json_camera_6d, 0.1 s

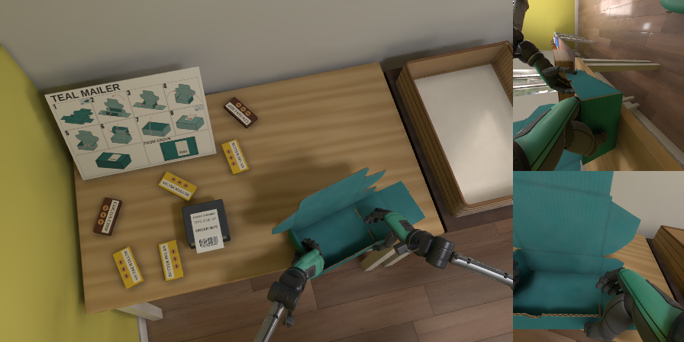R 329 177 1291, -46 39 80, -14 -92 37, 64, tips 14 7 124, 21 86 126, 4 85 125, -13 86 122, -27 88 109. L 126 229 1282, -21 -36 91, -98 11 -19, 3, tips 18 -39 123, 23 -59 126, 4 -55 124, -12 -54 120, -27 -55 109. Base. Camera 2121, 0 -37 -93
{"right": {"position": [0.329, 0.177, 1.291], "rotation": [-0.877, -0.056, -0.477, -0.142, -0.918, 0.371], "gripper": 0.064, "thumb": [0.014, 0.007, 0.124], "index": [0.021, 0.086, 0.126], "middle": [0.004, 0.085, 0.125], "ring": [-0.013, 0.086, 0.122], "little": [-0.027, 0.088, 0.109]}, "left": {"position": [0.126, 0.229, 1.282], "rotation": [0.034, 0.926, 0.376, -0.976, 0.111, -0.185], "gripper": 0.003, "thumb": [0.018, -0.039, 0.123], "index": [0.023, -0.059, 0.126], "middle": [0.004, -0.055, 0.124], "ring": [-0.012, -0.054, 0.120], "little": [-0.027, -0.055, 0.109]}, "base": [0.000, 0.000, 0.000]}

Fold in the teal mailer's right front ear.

{"right": {"position": [0.329, 0.177, 1.293], "rotation": [-0.877, -0.060, -0.476, -0.139, -0.918, 0.371], "gripper": 0.049, "thumb": [0.019, 0.013, 0.125], "index": [0.021, 0.086, 0.126], "middle": [0.004, 0.086, 0.125], "ring": [-0.013, 0.086, 0.122], "little": [-0.027, 0.088, 0.109]}, "left": {"position": [0.127, 0.232, 1.285], "rotation": [0.025, 0.929, 0.369, -0.978, 0.099, -0.183], "gripper": 0.000, "thumb": [0.018, -0.065, 0.111], "index": [0.020, -0.037, 0.115], "middle": [0.005, -0.052, 0.122], "ring": [-0.012, -0.053, 0.120], "little": [-0.027, -0.055, 0.109]}, "base": [0.000, 0.000, 0.000]}
